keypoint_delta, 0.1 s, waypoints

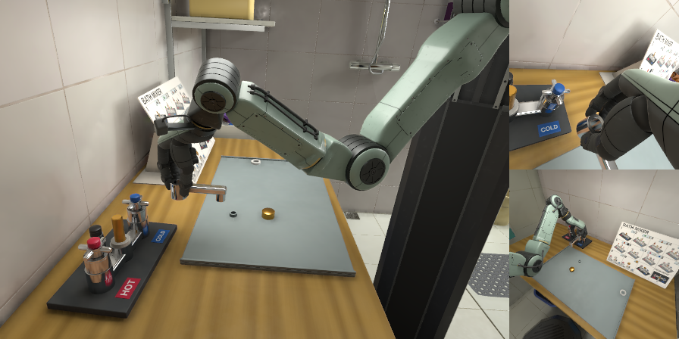R -149 321 610, 0 100 0, -63 0 78, 25, tips 19 33 148, 30 78 150, 6 77 150, -14 51 67. Base. Camera 456, 2 41 91, 100 -5 0

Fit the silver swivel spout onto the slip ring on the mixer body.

R449483449488499508511499489t503541483i497478492m500479490r500500500 B500500500
